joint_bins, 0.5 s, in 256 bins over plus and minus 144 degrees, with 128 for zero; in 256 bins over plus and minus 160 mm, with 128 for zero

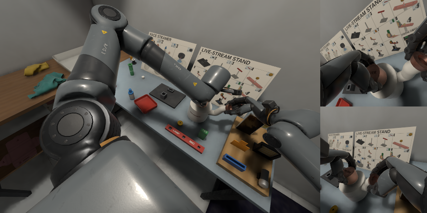R joints 45 51 -51 118 53 -45 75, 558 36 962, -15 67 -73, 98 22 0, 25, tips 17 24 123, 25 66 125, 6 66 125, -14 61 121. L joints 99 70 -105 129 56 -75 116, 551 153 947, 1 -1 -100, -89 -45 0, 51, tips 17 -12 124, 27 -79 124, 6 -80 125, -14 -42 57. Torso joints 607. Base. Head 42 50. Camera 108 52 1358, 48 43 -76, 67 -74 0

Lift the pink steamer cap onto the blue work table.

128 128 128 128 128 128 128 27 128 126 129 128 129 128 128 129 128 128 128 128 129 120 132 121 141 114 146 97 128 128 128 128 128 128 128 128 128 128 128 128 128 128 128 128 128 128
